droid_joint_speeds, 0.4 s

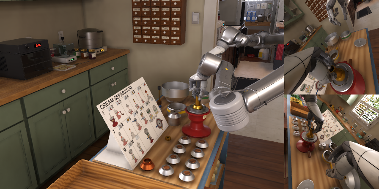R joints 45 68 -45 141 59 -70 40, 522 -189 267, 0 0 -100, 76 65 0, 30, tips 15 28 134, 26 74 135, 7 74 136, -11 43 71. L joints 46 51 -55 133 47 -68 36, 535 65 207, 3 -2 -100, -65 76 -3, 16, tips 16 -34 133, 26 -67 135, 8 -66 135, -11 -46 60. Torso joints 807. Base. Camera 267 1254 679, 41 -84 -35, -90 -43 -2

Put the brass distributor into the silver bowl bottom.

[0.00, 0.00, 0.00, -0.01, 0.00, 0.00, 0.00, 0.71, 0.000, 0.000, 0.000, 0.000, 0.000, 0.000, 0.000, 0.000, 0.000, 0.000, 0.000, 0.000, -0.02, -0.01, -0.01, -0.02, -0.02, 0.02, -0.01, 0.99, 0.002, -0.002, 0.000, 0.000, 0.000, 0.000, 0.000, 0.000, 0.000, 0.000, 0.000, 0.000, 0.000, 0.000, 0.000, 0.000]
